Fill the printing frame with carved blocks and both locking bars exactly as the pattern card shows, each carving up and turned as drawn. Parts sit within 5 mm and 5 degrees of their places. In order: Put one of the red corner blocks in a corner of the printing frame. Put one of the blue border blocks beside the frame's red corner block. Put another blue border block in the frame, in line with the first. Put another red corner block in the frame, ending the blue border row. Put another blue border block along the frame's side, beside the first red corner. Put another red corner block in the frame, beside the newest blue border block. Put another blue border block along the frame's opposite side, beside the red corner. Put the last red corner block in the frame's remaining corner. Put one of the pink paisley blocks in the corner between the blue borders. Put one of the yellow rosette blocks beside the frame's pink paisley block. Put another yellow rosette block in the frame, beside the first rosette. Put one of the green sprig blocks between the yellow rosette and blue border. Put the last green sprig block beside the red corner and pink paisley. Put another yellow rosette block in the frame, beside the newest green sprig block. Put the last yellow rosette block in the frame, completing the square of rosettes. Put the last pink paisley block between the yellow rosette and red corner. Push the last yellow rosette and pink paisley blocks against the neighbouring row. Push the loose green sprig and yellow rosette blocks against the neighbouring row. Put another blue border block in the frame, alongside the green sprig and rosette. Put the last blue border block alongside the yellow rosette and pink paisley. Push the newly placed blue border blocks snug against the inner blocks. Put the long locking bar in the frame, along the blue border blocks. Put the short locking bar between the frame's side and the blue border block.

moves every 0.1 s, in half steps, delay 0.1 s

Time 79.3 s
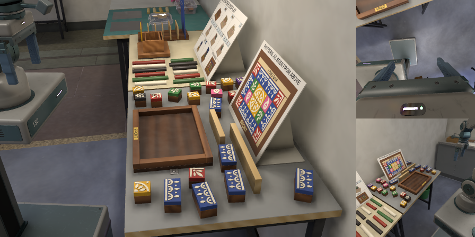C531 R411579443500600499493500400110e351493502

hold
B500500496
B500500485
B500500468
R498500499 B500500451
B500500438
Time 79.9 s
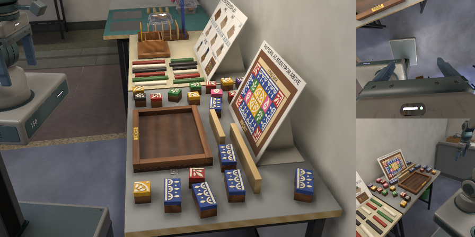C531 R406579438500600499486499401110e350493501

R498500499 B500500430
B500500425
B500500423
B500500424
B500500429
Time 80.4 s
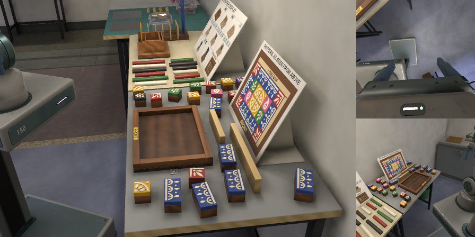C531 R387579425500600499461500408110e350493500

B500500438
B500500450
B500500466
B500500482
R502500501 B505500495
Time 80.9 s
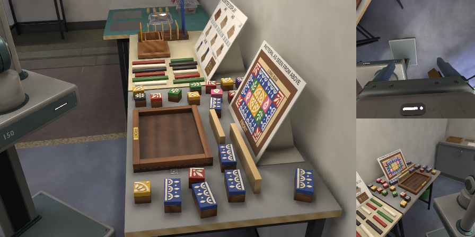C531 R374579420500600499446500416110e349493500

B516500501
R504500498 B532500502
B546500501
B556500500
B560500500
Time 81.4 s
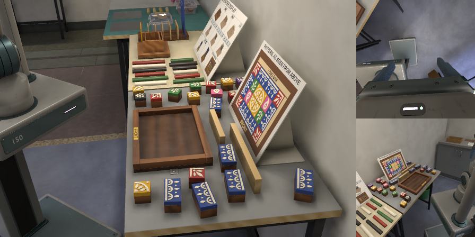C531 R388579411500600499447500415110e363493491

B558500500
B550500500
B538500500
B523500500
B508500503
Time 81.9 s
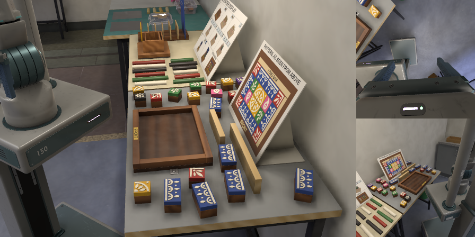C531 R408580398500600500447500415110e383493478

B500500511
B498500523
B500500538
B500500551
R502500501 B500500562
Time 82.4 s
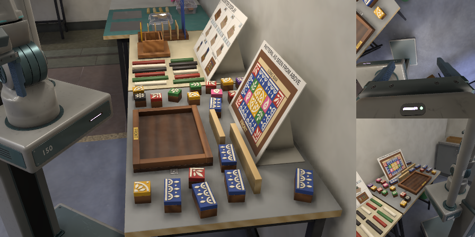C531 R416579401500600499455500411110e383493478

B500500569
R502500501 B500500575
B500500580
B500500583
B500500582
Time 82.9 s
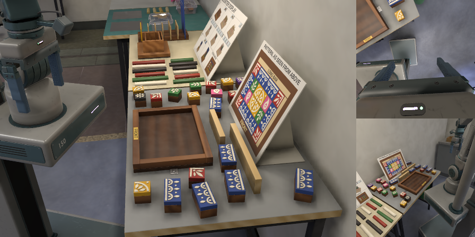C531 R436579414500600499480500402110e384493479

B500500579
B500500574
B500500566
B500500556
B500500545
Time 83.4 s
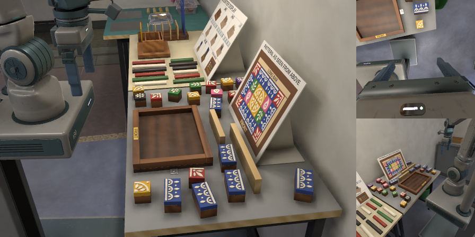C531 R451579430500600499505499400110e385493481

B500500533
R498500499 B500500519
hold
hold
hold
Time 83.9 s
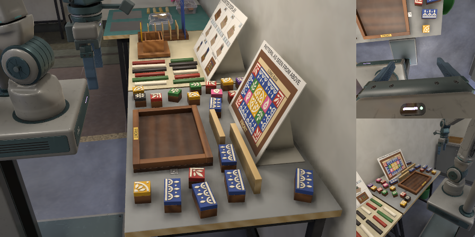C531 R454579434500600500511499401110e385493481

hold
R506504508500500500460 B500500500
R513508522500502500460
R528520548500502500460
R541532572500504500475
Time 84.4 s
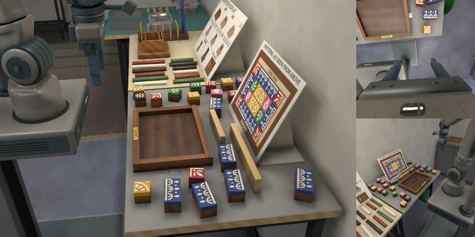C531 R457581439500600500510499401069e385493481

R554544591500504500500
R560550602500504500500
R562552606500504500500
R562550609501504498500
R562550609501504498500
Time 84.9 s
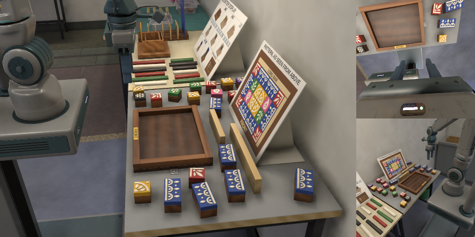C531 R472594464500600499507499400052e397492482

R562550609501506498500
R562552609500506500500
R565552608
R565550608501504498500
R565550608501506498500
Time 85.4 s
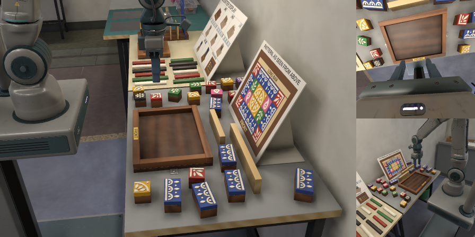C531 R488607492500600499502499400052e418495487

R562550609
R565552608501504498500
R565550608501504498500
R565550608501504498500
R565550608501504498500
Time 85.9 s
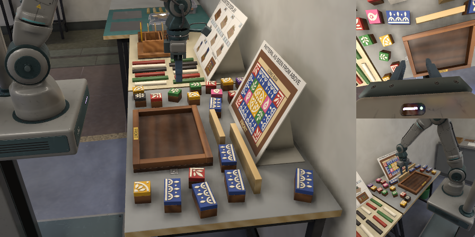C531 R504620520500600499498499400052e439504500

R564552607501506498500
R564552607
R565552608500504500500
R566550607500504500500
R565550606501506498500
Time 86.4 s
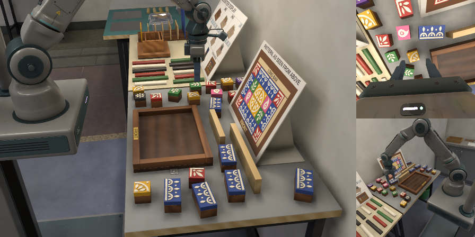C531 R519633548499600499494499400052e456522517

R560546599
R552542587501504498500
R539530559
R523516535
R511504512
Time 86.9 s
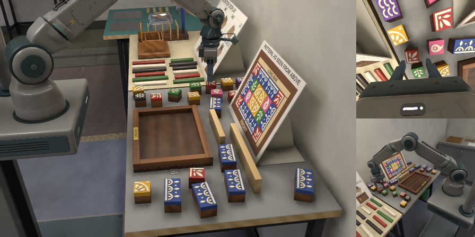C531 R530642567500600500491500400052e465539528

hold
R503500500
hold
R500502500
R502516501
R500532503
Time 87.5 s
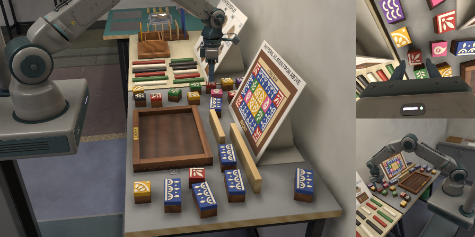C531 R531643567500600500491500400052e465540528

R500544503
R500542503
R500528500
R500514500
hold
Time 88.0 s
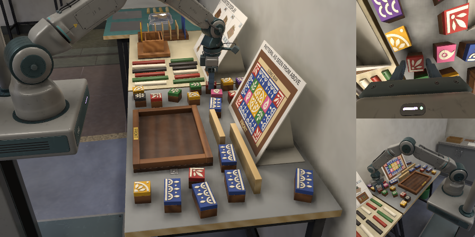C531 R531652568500600500491500400052e467545530

hold
R500500500501500498460
R500500500501500498460
R500498500500500500460
hold
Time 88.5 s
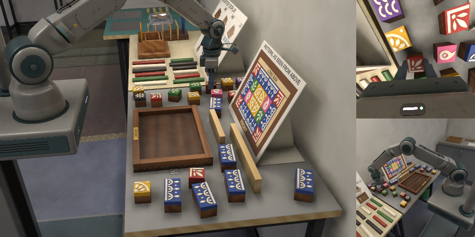C531 R531652568501600501491501400040e467545530

hold
hold
R498480499
R498460499
R494442492
R483438483500498500500
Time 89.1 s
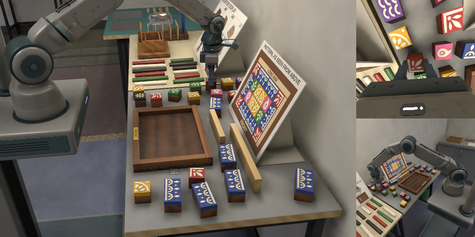C531 R530645567501600500491500400040e465541529

R462440465500496500500
R439450445500494500500
R418466424499492502500
R405482411499492502500
R399492406499490502500
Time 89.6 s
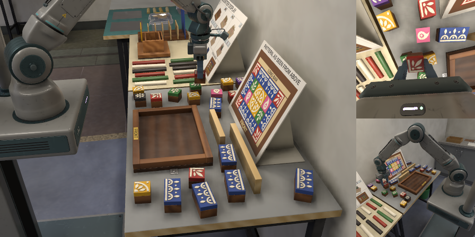C531 R515634552501600500497500400040e454521519

R398498404500490500500
R399502406499490502500
R399504406499490502500
R399504406499490502500
R399504406499490502500
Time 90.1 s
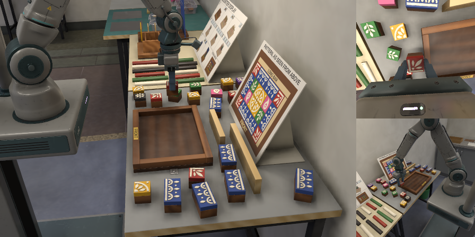C531 R489635528501600500506500400040e440506505

R407506415499490502500
R419506425500492500500
R442504448
R466502469499498502500
R486500488499498502500
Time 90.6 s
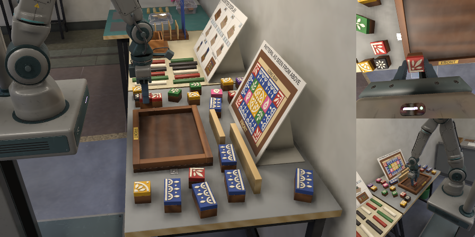C531 R471636512501600500511500401040e431500497

hold
hold
hold
R502510501
R502520501
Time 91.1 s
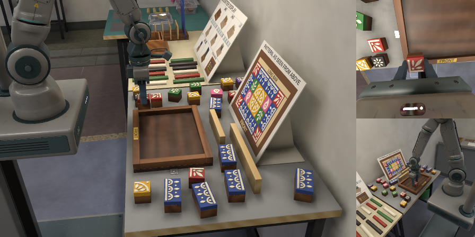C531 R471636511501600500512500401040e431500497

R502536501
R500546500
R500548500
R500542500
R497526500
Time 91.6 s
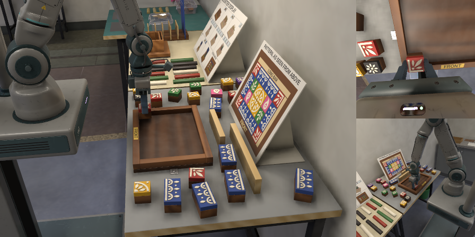C531 R471647512501600500512500401040e441506501

R496512502
R496504502
R499504502500500500515
R500502500500500500505
hold
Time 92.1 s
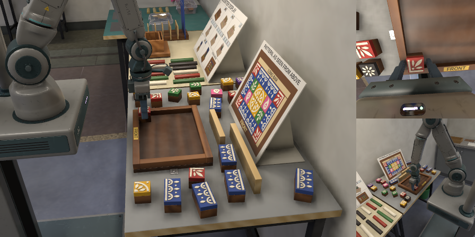C531 R470649512501600500512500401054e443507502

hold
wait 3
R500488500
R500474500
R502462501500502500500
R506458502500506500500
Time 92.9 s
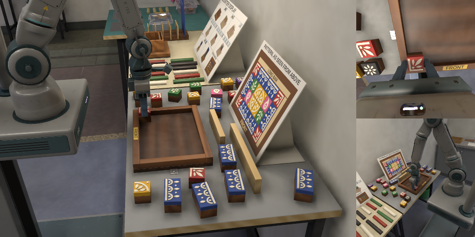C531 R470646512501600500512500401045e439504500

R526470507500522500500
R549484510500540500507
R578496517500562500500
R597498522500578500500
R605500525500588500500
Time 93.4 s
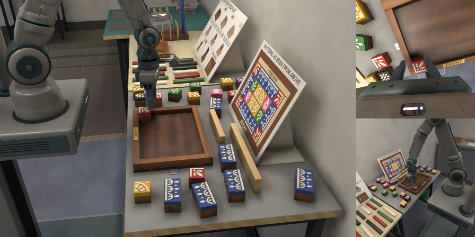C531 R482640515501600500478500402052e440506504

R608500527500590500500
R608500527500590500500
R610500526501590498500
R608502524501592498500
R607504523500590500500
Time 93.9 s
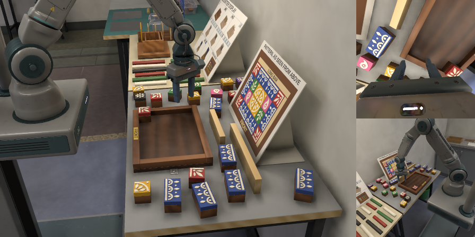C531 R510640521500600500415500448052e452518516

R598506524500582500500
R588508520500572497500
R562506514500552497500
R536504507501532498500
R515502505
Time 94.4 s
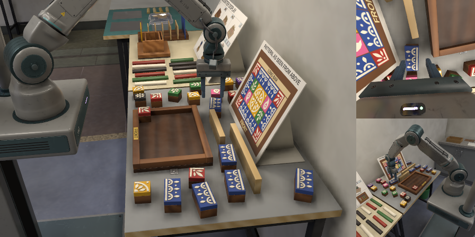C531 R531641526500600500400500507052e460530524

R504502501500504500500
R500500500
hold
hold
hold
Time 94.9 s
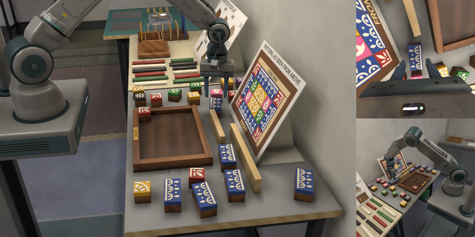C531 R532642526500600500401500510052e461531524

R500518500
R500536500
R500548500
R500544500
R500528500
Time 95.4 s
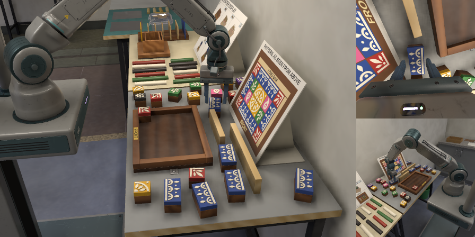C531 R532650527500600500401500510052e464535525

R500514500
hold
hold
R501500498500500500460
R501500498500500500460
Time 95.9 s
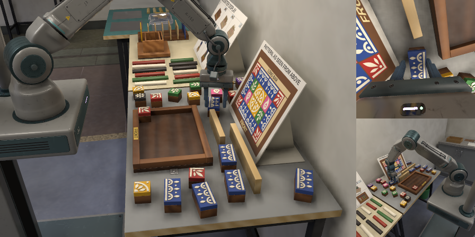C531 R532652527500600500401500510053e464536525

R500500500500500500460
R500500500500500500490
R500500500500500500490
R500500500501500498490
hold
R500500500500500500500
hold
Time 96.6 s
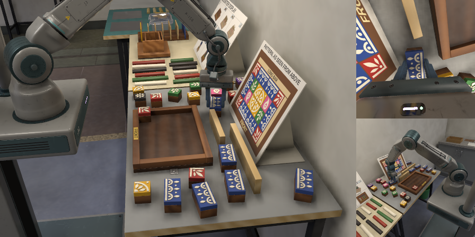C531 R532652527501600501401501510041e464536525

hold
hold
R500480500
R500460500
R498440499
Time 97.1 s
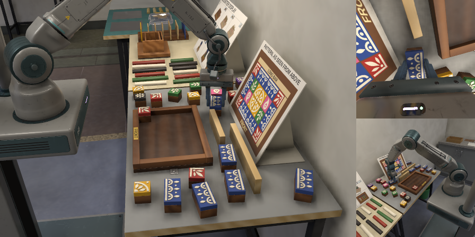C531 R532648527500600500401500510041e463534524

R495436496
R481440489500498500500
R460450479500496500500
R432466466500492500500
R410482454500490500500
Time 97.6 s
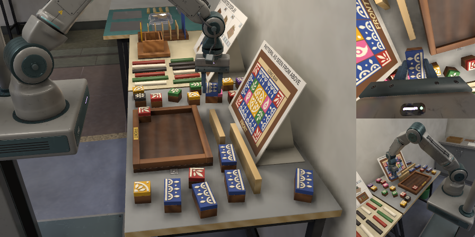C531 R524635523501600500400501507041e454522521

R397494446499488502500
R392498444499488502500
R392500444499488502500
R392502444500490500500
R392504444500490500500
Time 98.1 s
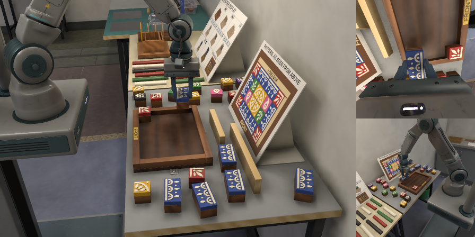C531 R497634509501600500400501497041e440508511

R392504444499488502500
R401504449499488502500
R414504456502492501500
R441504468502494501500
R464504480
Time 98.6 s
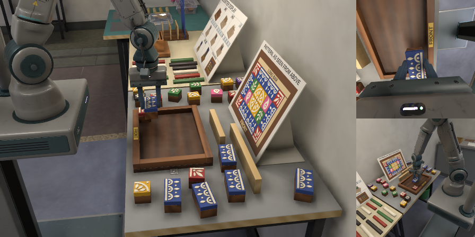C531 R474635497501600501401501489041e430500501

R485502493
R496500499499500502500
R500498500
hold
hold
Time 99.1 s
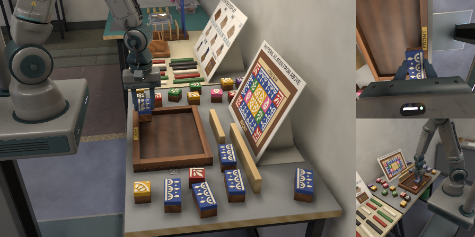C531 R472636496500600500401500488041e430500501

R501502496506502500500
R502504491510502501500
R502508491
R501514496
R500530500
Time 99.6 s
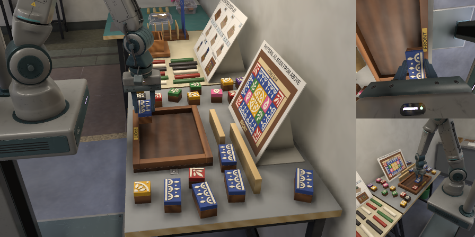C531 R473638494500600505401500489041e432501498

R500544500
R500548500
R500542500501500498500
R497526503
R496512505
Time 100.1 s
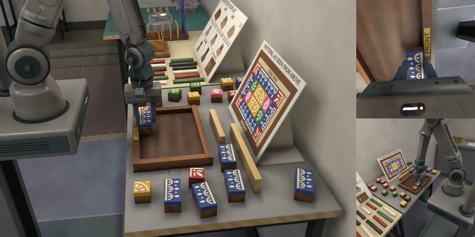C531 R473648494500600505401501489041e443506497

R496504505
R497504503502500501514
R497502503502500501505
hold
hold
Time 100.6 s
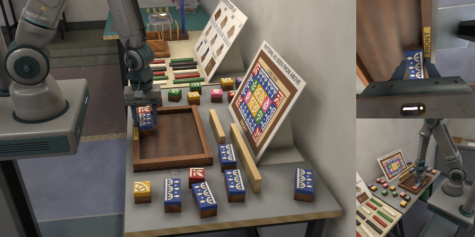C531 R472649495500600505401501489046e444507497

hold
hold
R500488500
R500474500
R500462497
R503460490
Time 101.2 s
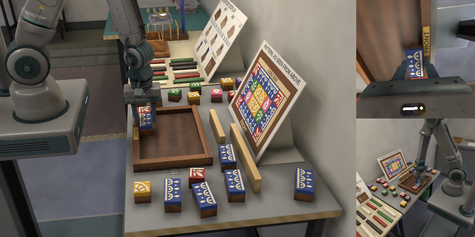C531 R472645495500600505401501489046e439504497

R510472469
R517486446499502502507
R526496414497504500500
R532498395
R534500384497504500500
